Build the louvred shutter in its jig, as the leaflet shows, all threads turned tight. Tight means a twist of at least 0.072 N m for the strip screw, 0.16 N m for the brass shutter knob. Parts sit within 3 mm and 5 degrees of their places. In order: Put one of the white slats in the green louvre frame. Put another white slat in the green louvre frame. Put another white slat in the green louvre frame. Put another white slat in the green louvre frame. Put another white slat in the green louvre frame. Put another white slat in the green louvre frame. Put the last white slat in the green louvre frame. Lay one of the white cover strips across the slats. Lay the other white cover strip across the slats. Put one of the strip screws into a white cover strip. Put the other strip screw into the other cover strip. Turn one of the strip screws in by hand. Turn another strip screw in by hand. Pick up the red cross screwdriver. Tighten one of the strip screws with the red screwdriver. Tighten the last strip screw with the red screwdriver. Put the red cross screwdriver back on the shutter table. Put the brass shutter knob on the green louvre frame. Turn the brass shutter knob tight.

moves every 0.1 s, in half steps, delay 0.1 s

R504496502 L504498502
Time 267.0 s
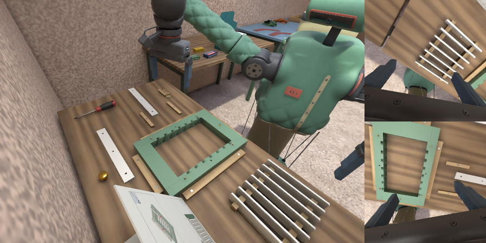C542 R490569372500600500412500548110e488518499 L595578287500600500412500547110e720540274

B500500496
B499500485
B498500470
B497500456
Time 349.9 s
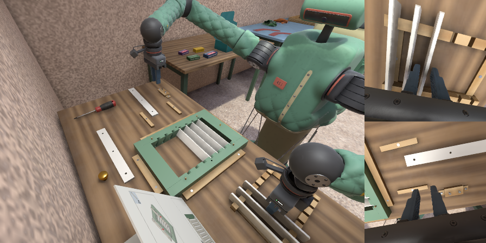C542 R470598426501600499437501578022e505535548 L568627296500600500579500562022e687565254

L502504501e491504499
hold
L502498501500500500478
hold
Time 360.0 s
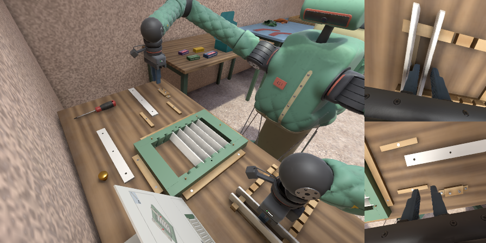C542 R470598426501600499437501578022e505536549 L561629291500600500579500562023e681563254

hold
hold
hold
hold
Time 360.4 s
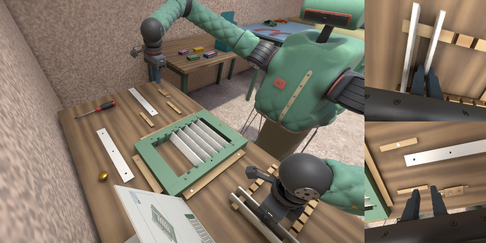C542 R470598426501600499437501578022e505536549 L561629291500600500579500562006e681563254

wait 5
L503496499
hold
hold
hold
L500488500
L502476501
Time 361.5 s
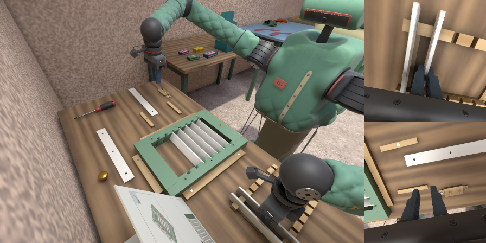C542 R470598426501600499437501578022e505536549 L561628291500600500579500562006e682563254

L502460501
L501446503499500502500
L491438511498500503500
L481442526497500505500e471474505
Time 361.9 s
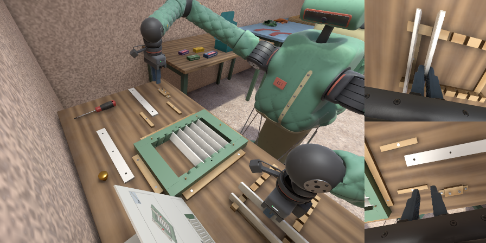C542 R470598426501600499437501578022e505536549 L560619292499600499579501562006e682561255

L458460549491500511500e445470507
L438482570486500515500e422472509
L429496580485500516500e409476512
L427498584485500519500e404478516
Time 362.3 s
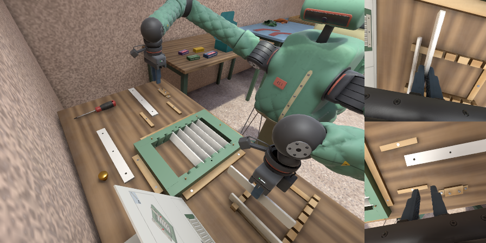C542 R470598426501600499437501578022e505536549 L549614304491599491578513561006e669554257

L427498584485500519500e402476520
L426498585485500519500
L426498585485500519500
L427500584482500520500e389482535
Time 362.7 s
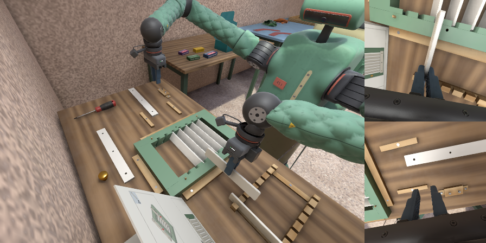C542 R470598426501600499437501578022e505535549 L535614319479596481576528559006e655550260

L428500582484500518500e390480541
L428498582485500519500e391480546
L428496582485500519500
L432496580485500519500
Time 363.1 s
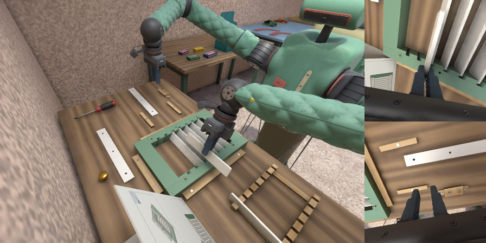C542 R470598426501600499437501578022e505535549 L517614339466589469570546555006e627544271

L435502570486500517500
L440510556487500516500e412502550
L456524524492500509500
L469532499
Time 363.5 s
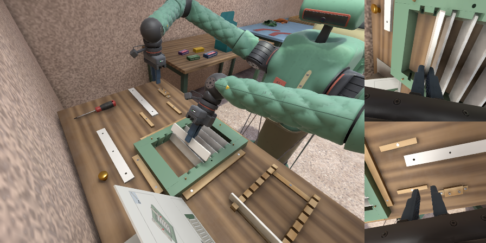C542 R470598426501600499437501578022e505535548 L506616350458582462565557551006e614543279

L486524489
hold
hold
hold
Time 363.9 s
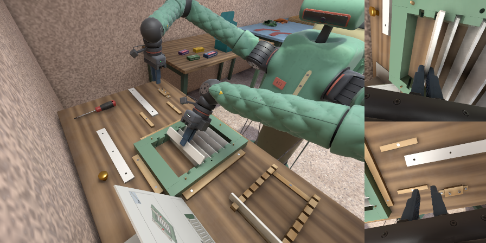C542 R470598426501600499437501578022e505535548 L502621349457582462565557550006e610545280

L497506498
L492514495
L492512497
L496504500501500503500
